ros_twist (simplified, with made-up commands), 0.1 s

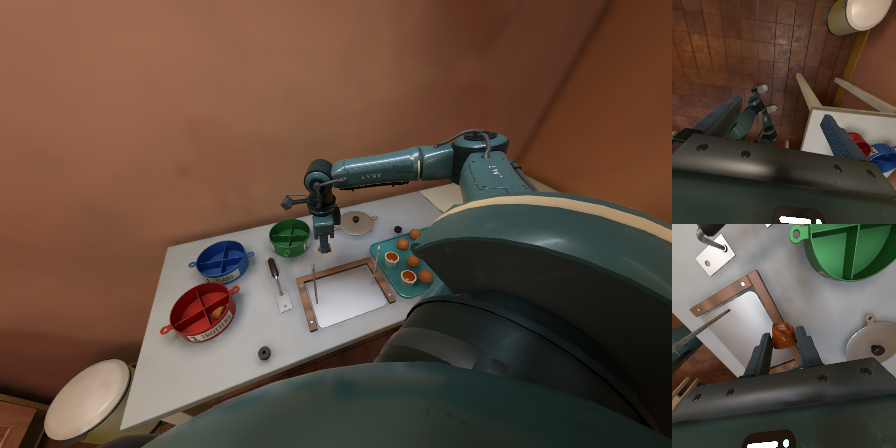R 420 -334 119, 0 0 -100, 80 -60 0, 33. L 355 339 237, -1 0 -100, 86 -52 -1, 110. Base. Head -44 42. Camera 89 -59 573, 53 -52 -67, -70 -71 0

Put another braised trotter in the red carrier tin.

right_twist: {linear: {x: 0.085, y: 0.225, z: 0.003}, angular: {x: 0.00, y: 0.00, z: -0.13}}
right_gripper: {position: 0.033}
left_twist: {linear: {x: 0.000, y: 0.000, z: 0.000}, angular: {x: 0.00, y: 0.00, z: 0.00}}
left_gripper: {position: 0.110}
cmd_vel: {linear: {x: 0.000, y: 0.000}, angular: {z: 0.00}}
head: {pan: 0.00, tilt: 0.00}
